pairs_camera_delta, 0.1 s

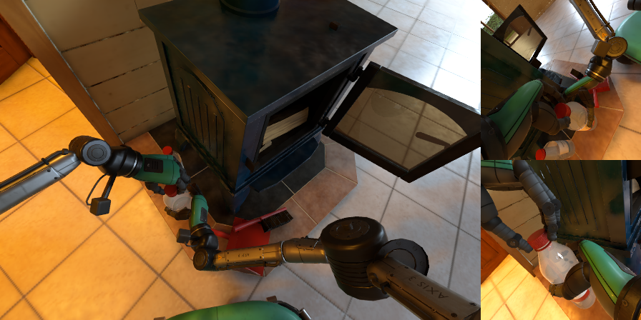R -199 117 649, -84 -17 52, 42 -81 41, 61, tips 14 9 124, 21 84 125, 3 87 125, -13 88 121, -27 84 109. L -182 80 563, -7 50 86, -98 11 -15, 27, tips 15 -24 124, 21 -65 125, 4 -66 125, -12 -60 122, -28 -64 110. Camera 978, 8 -49 -87

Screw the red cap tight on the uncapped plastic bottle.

R: position x=+0 y=+0 z=+0 grip=-15 thumb thumb_x=+2 thumb_y=+39 thumb_z=-8 index index_x=+1 index_y=-20 index_z=-2 middle middle_x=+1 middle_y=-12 middle_z=-2 ring ring_x=+0 ring_y=-7 ring_z=-1 little little_x=+0 little_y=-3 little_z=+1 | L: position x=+0 y=+0 z=+0 grip=-16 thumb thumb_x=+2 thumb_y=-24 thumb_z=-7 index index_x=+0 index_y=+12 index_z=-4 middle middle_x=+0 middle_y=+8 middle_z=-2 ring ring_x=+0 ring_y=-2 ring_z=+0 little little_x=+0 little_y=+1 little_z=+0
